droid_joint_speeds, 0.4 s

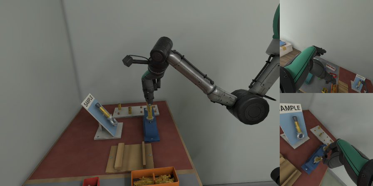R joints 27 1 6 108 -41 -113 51, 470 -359 156, 1 -1 -100, 18 -98 1, 4, tips 12 33 124, 19 59 126, 6 45 69, -10 42 61, -21 41 55. L joints 100 52 -38 131 71 -102 117, 393 118 569, 49 -63 -60, -82 -56 -8, 96, tips 15 12 123, 21 -106 124, 4 -106 125, -13 -107 122, -28 -104 102. Torso joints 308. Base. Camera 532 255 398, -4 -94 -33, -100 7 -7

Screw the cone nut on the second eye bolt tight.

[0.00, 0.00, 0.00, 0.00, 0.00, 0.00, 0.00, 0.92, 0.001, -0.032, 0.007, -0.005, 0.032, 0.007, 0.000, 0.000, 0.000, 0.000, 0.000, 0.000, 0.000, 0.000, 0.000, 0.00, 0.00, 0.00, 0.00, 0.00, 0.00, 0.00, 0.00, 0.000, 0.000, 0.000, 0.000, 0.000, 0.000, 0.000, 0.000, 0.000, 0.000, 0.000, 0.000, 0.000, 0.000, 0.000, 0.000, 0.000, 0.000, 0.000]
